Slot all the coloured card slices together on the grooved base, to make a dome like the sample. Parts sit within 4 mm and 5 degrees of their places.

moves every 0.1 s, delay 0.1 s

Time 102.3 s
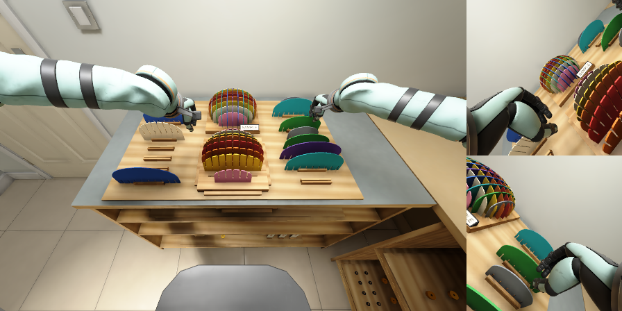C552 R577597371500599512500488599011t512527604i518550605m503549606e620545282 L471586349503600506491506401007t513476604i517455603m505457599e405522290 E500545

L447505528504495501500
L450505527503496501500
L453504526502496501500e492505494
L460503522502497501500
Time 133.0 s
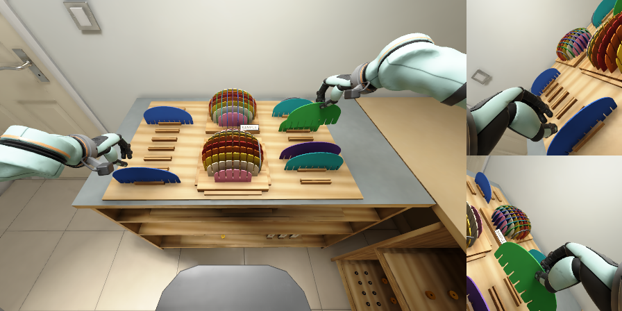C551 R569573355496599511466489593000t515537601i518547604m504545601e627536272 L432591320500599512500512401009t513476605i519454604m504455601e376524248 E500545

R472498492499471501500
R473500492500472501500
R473500492500472501500
R472500493500471501500
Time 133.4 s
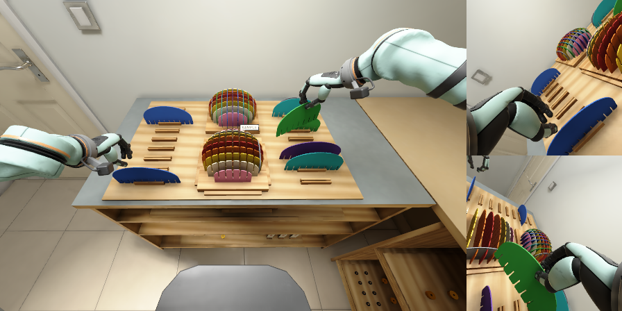C551 R557573352491599507430489571000t515537601i518547604m504545601e623539277 L432591320500599512500512401009t513476605i519454604m504455601e376524248 E500545

R472500493500471501500
R472500492499472501500
R470500492499472501500
R468500491500472501500
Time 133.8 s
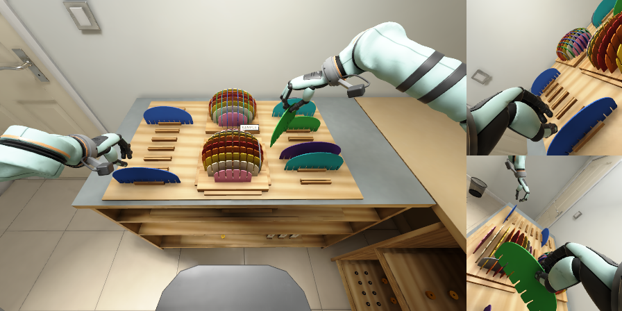C551 R544573349487599501407488535000t515537601i518547604m504545601e616545286 L432591320500599512500512401009t513476605i519454604m504455601e376524248 E500545

R466499491500473501500
R466499491500478501500e469502521
R469500491500485501500e473500517
R476500493500492500500
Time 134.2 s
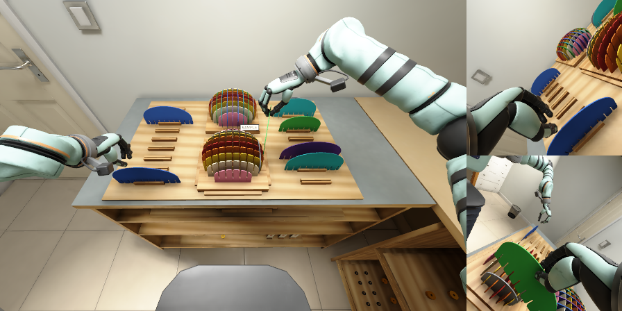C552 R529573346487599495401486496000t515537601i518547604m504545601e603547296 L432591319500599512500512401009t513476605i519454604m504455601e376524248 E500545

R485499495
R494499496
hold
hold
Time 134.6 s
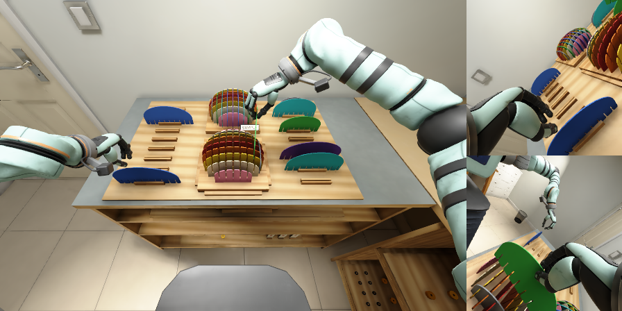C551 R522574344487599494402487489000t515537601i518547604m504545601e598548299 L432591319501599512500512401009t513476605i519454604m504455601e376524248 E500545

hold
R501503501499493503500
R502508502499486505500
R501511501499490503500
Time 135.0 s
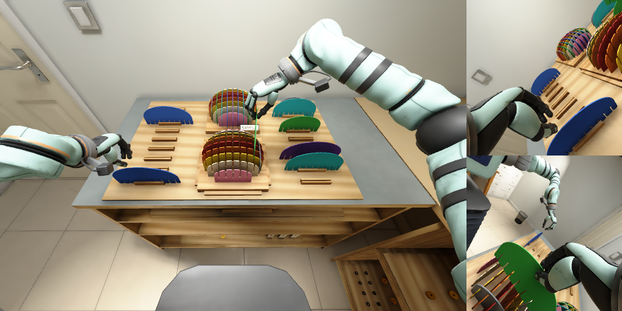C551 R522575344486599493402485485000t515537601i518547604m504545601e597549300 L432591320501599512500512401009t513476605i519454604m504455601e376524248 E500545

R501512499
R501508498
R501503498
hold
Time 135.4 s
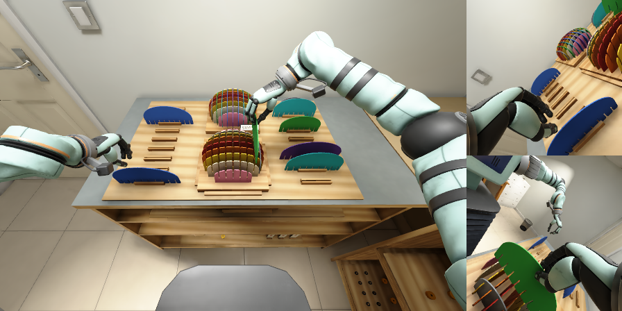C552 R522580344484598491405482476000t515537601i518547604m504545601e595552300 L432591319501599512500512401009t513476605i519454604m504455601e376524248 E500545

hold
hold
R500501499
R500503499500500501500
R501505499
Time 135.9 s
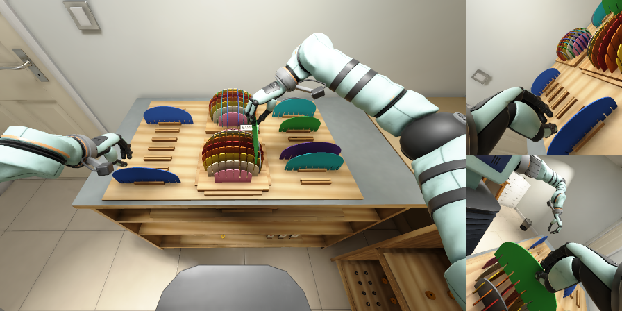C551 R522580344484598491405482476000t515537601i518547604m504545601e595553300 L432591319501599512500512401009t513476605i519454604m504455601e376524248 E500545

R501508499
R501511498
R501514498
R501518499
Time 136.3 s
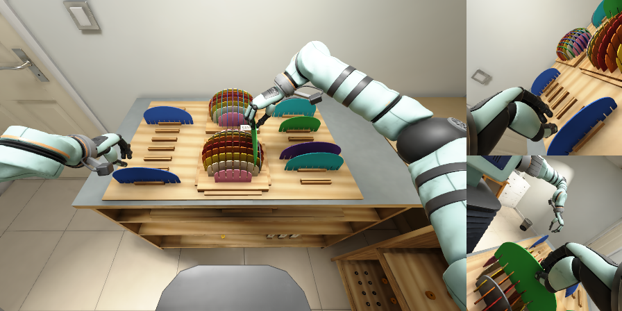C551 R522584345483598490405481476000t515537601i518547604m504545601e595556300 L432591319501599512500512401009t513476605i519454604m504455601e376524248 E500545

R501521499
R501521499
R501519499
R501513499
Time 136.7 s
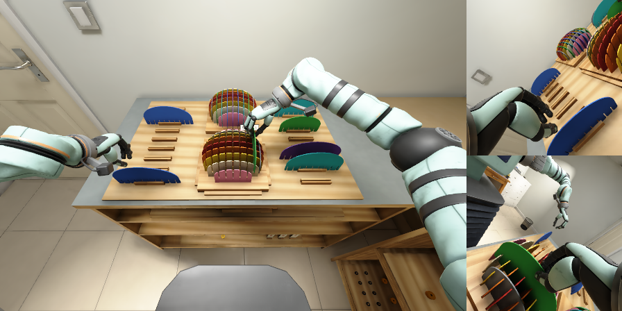C551 R522594344483598490405481476000t515537601i518547604m504545601e594561299 L432591319501599512500512401009t513476605i519454604m504455601e376524248 E500545

R501506499
R500501498
R500499498
R501499499
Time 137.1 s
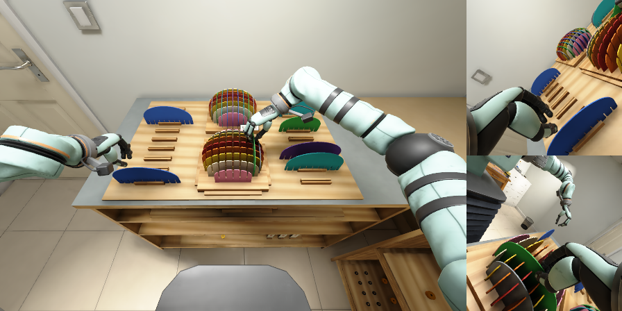C551 R522598344483598490405481476000t515537601i518547604m504545601e594564299 L432591319501599512500512401009t513476605i519454604m504455601e376524248 E500545

hold
hold
Rt499498500i500504500m500505501
Rt498494500i499504500m500504500
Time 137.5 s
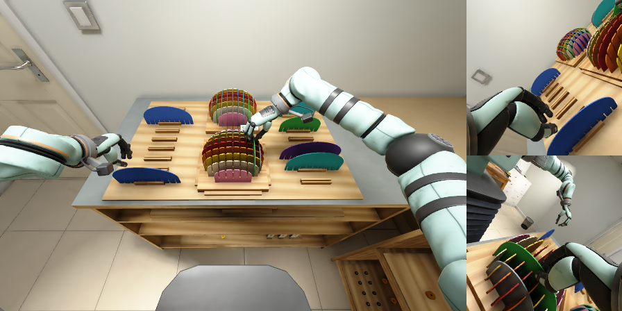C551 R522598344483598491405481476000t515537601i518547604m504545601e594564299 L432591319501599512500512401009t513476605i519454604m504455601e376524248 E500545

Ri499504500m501504500
Rt499495499i499504499m500505500
Rt499497501i501502500m500503502
Rt499499502i501498501m499500502
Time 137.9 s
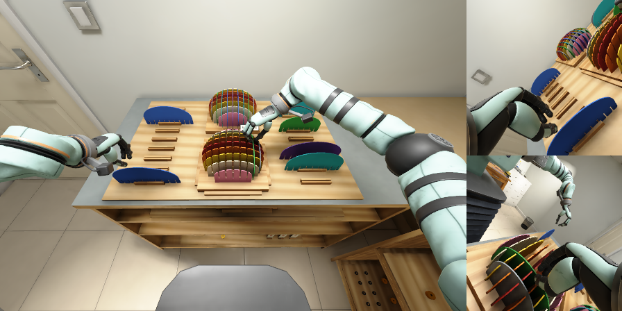C551 R522598344483598491405481476007t514532601i517552603m505550601e594564299 L432591319501599512500512401009t513476605i519454604m504455601e376524248 E500545

Ri501496500m499497501
Rt499499502i500497501m499496501
Ri500500501
Rm500499501
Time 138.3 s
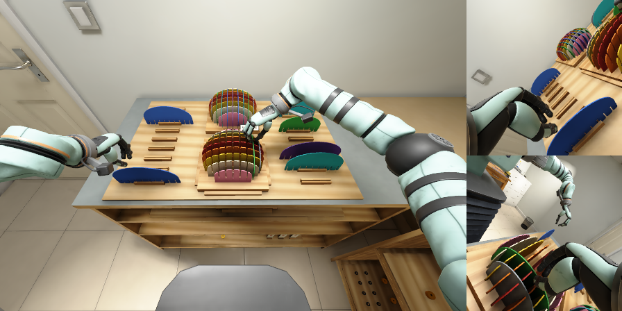C551 R522598345483598491405481476007t513530603i518550604m503548603e594564299 L432591320501599512500512401009t513476605i519454604m504455601e376524248 E500545

Rm500504502
Rm500508503
R500497499m501508503
R500490499m501508503
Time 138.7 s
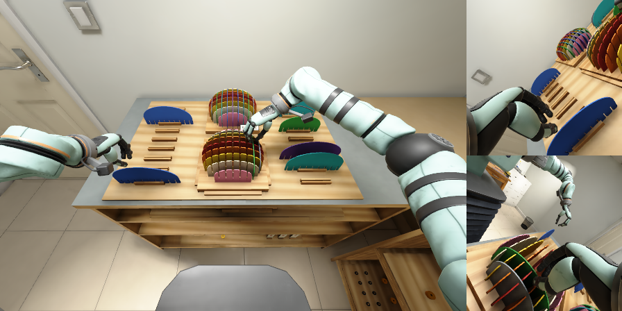C551 R522598345483598491405481476008t512529604i518551605m504549603e594564299 L432591320501599512500512401009t513476605i519454604m504455601e376524248 E500545

R501481499500501500500m501508503
R506470497500506500500t500499500m500502501e512481498
R513465496500513499500m499497499
R523475494500520499500m499495499
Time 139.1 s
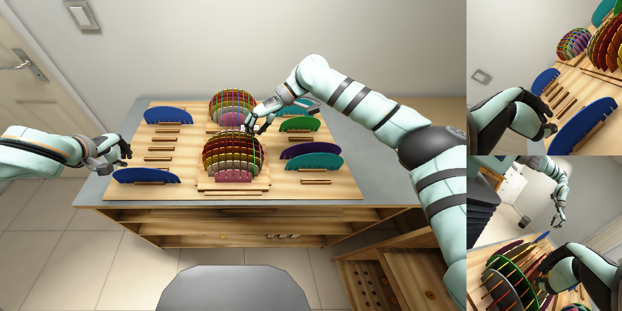C552 R524588344483598492403482483012t512529604i518551605m504556606e597559298 L432591319501599512500512401009t513476605i519454604m504455601e376524248 E500545

R530489492500526499500
R532498493500528499500t500499501
R531500494500529499500
R528501494500529499500
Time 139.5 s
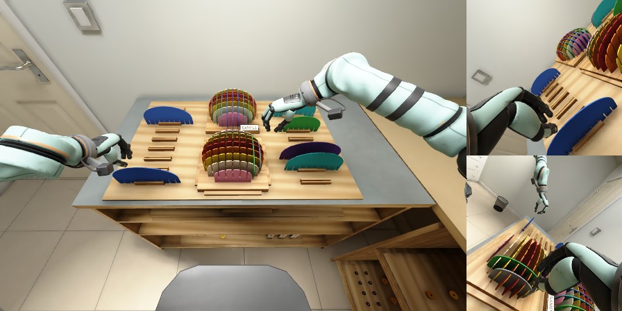C551 R536584342483599499404484522011t512528604i518551605m503551606e613553288 L432591320501599512500512401009t513476605i519454604m504455601e376524248 E500545

R526501493499528499500
R526501493499528499500
R526501494500528498500
R525501494500528498500
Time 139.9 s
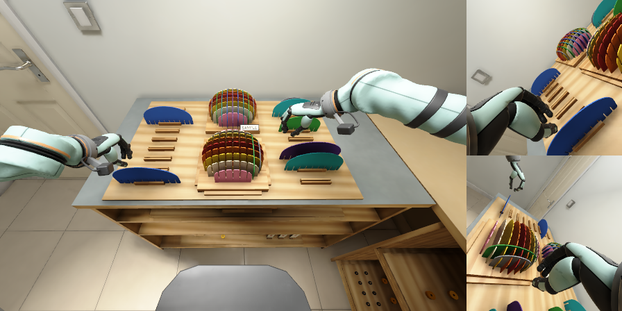C551 R548586340486599505422486561011t512528605i518551605m503551606e625547276 L432591320501599512500512401009t513476605i519454604m504455601e376524248 E500545

R526501494500529498500
R527501494500529498500
R527501494500529499500
R529502494500529499500
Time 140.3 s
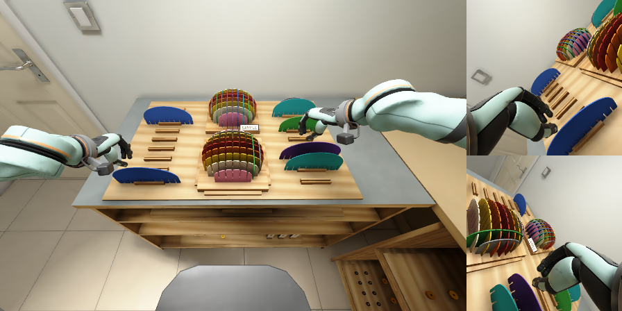C551 R558586338492599510450487586011t512528605i518551605m503551606e630540267 L432591320501599512500512401009t513476605i519454604m504455601e376524248 E500545

R531502494500529498500
R532503494499526498500
R530506494499521499500
R521509495500512499500
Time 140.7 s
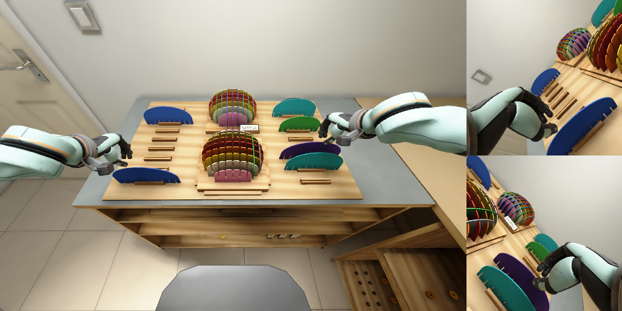C551 R573588336499599512493488599011t512528605i518551605m503551606e633538261 L432591320501599512500512401009t513476605i519454604m504455601e376524248 E500545

R511509497
R504505498
hold
hold
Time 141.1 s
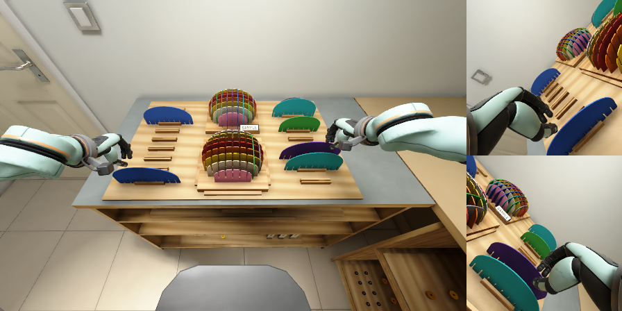C551 R578592335500599512499488599011t512528605i518551605m503551606e634538258 L432591320500599512500512401009t513476605i519454604m504455601e376524248 E500545

hold
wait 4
R499508499t501497500i500503501m500502500
R499518499
R500524499i500502500
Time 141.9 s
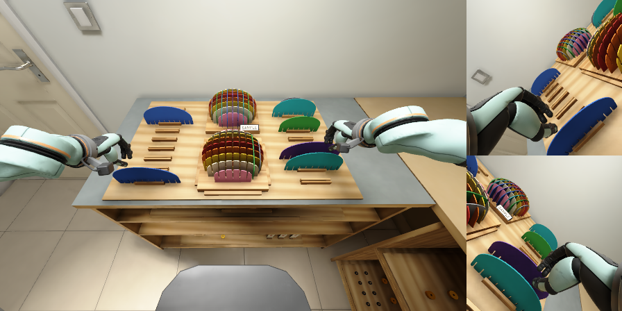C551 R577595335500599512499488599014t513526605i518553605m503552606e634539259 L432591320500599512500512401009t513476605i519454604m504455601e376524248 E500545

R500525499500501501500
R500518499
R500510499
R500504498
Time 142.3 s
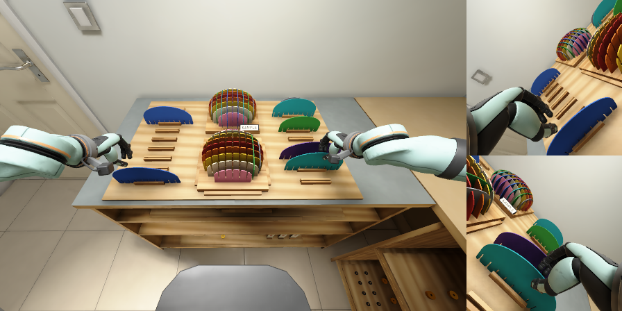C551 R577604335499599512500488599016t513525605i518554605m503553606e634544260 L432591320500599512500512401009t513476605i519454604m504455601e376524248 E500545

hold
hold
hold
Rt501511498i500493498m500492496
Rt502516495i500492498
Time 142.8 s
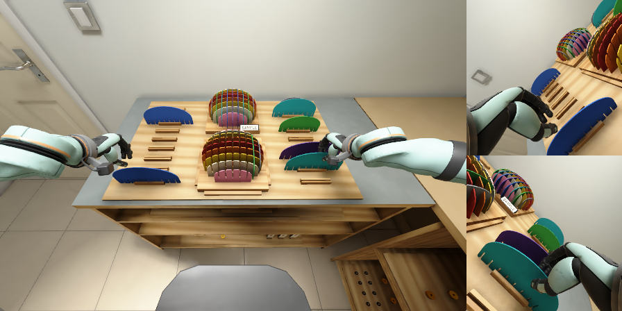C551 R577605335499599512500488599016t513525605i518553605m503553605e634545260 L432591320500599512500512401009t513476605i519454604m504455601e376524248 E500545

Rt502516494i500492497m500492496
Rt502514494i500492497m501493496
Rt502514493i500492497m501493496
Rt502515492i500492496
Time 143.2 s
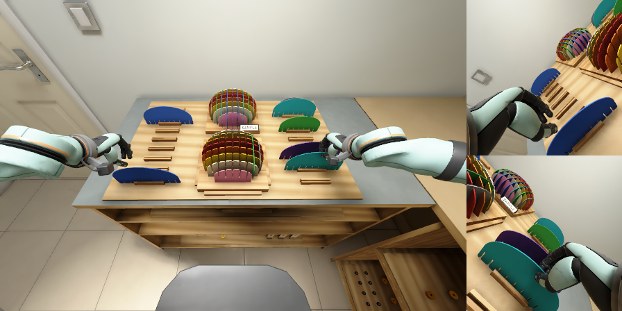C551 R577605335499599512500488599000t514536602i518546603m504546602e634545260 L432591320500599512500512401009t513476605i519454604m504455601e376524248 E500545

Rm500493496
hold
Rt501514493
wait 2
R500490499
R500479499
R500467499
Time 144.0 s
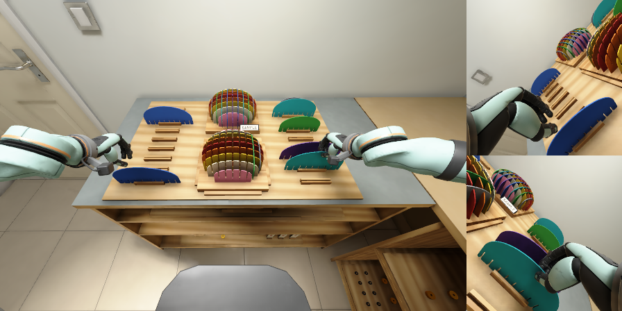C551 R577604335499599512500488599000t515537601i519546603m504546602e634544260 L432591320500599512500512401009t513476605i519454604m504455601e376524248 E500545

R499457499500499500500
R498448500500496500500
R494445500500492500500
R485454501500483500500
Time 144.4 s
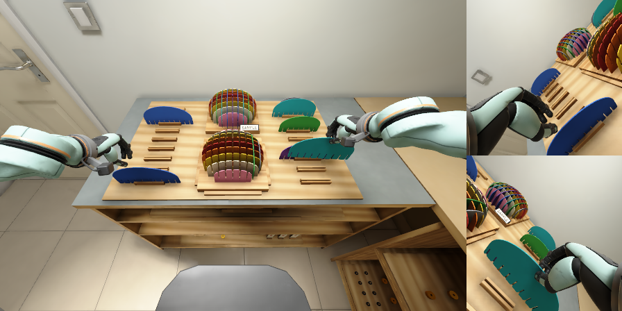C551 R577586335499599512498488599000t515537601i519546603m504546601e634536257 L432591320500599512500512401009t513476605i519454604m504455601e376524248 E500545

R477466503500475501500
R471478504500472501500e494497513
R468489505500472501500e493503519
R468495505500471501500
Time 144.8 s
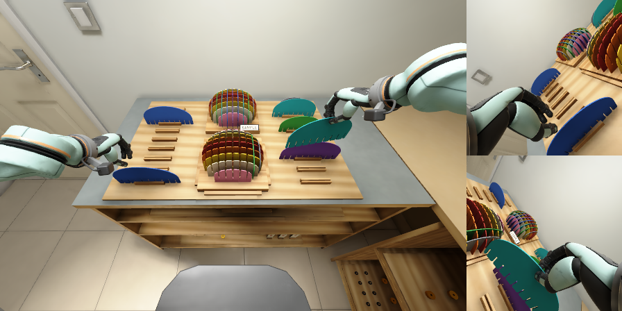C551 R568571336495599511465488593000t515537601i519546603m504546601e632532259 L432591320500599512500512401009t513476605i519454604m504455601e376524249 E500545

R470498504500471501500
R470499504500472501500
R470499504500472501500
R470498504500471501500
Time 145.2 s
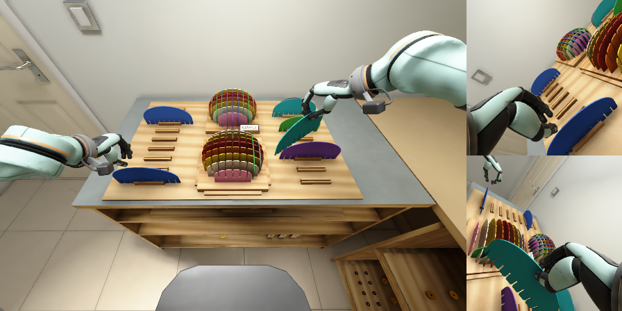C551 R554570338490599506430488570000t515537601i519546603m504545601e628537270 L432591320500599512500512401009t513476605i519454604m504455601e376524248 E500545

R470499504500471501500
R468499504500472501500
R467499504500472501500
R465499504500472501500
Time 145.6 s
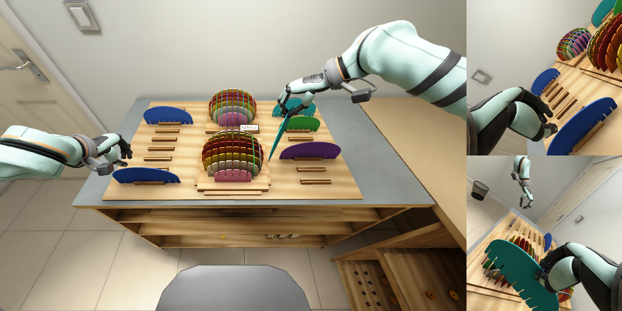C551 R542570340487599501409488538000t515537601i519546603m504545601e618543284 L432591320500599512500512401009t513476605i519454604m504455601e376524248 E500545

R462498505500473501500
R463498504501478500500
R467499503501485500500
R476499502500493500500
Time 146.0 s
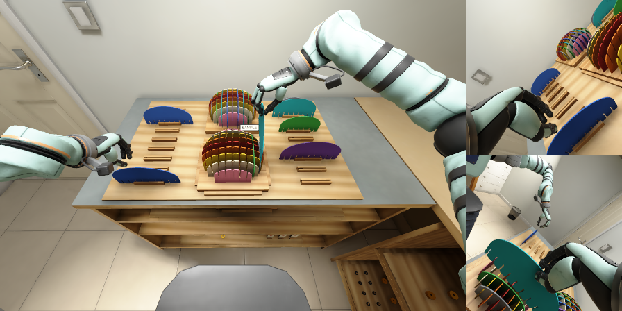C551 R526570343486599495401486498000t515537601i519546603m504545601e601547297 L432591320500599512500512401009t513476605i519454604m504455601e376524248 E500545

R485498501
R493498500
R499498499501500501500
hold
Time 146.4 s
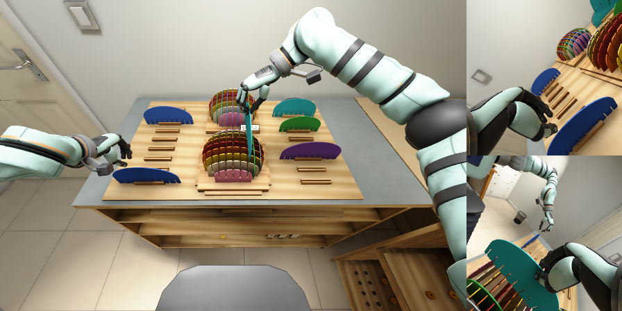C551 R516570344487599494402487488000t515537601i519546603m504545601e593547301 L432591319501599512500512401009t513476605i519454604m504455601e376524248 E500545

R502499499
hold
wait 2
R502499498
hold
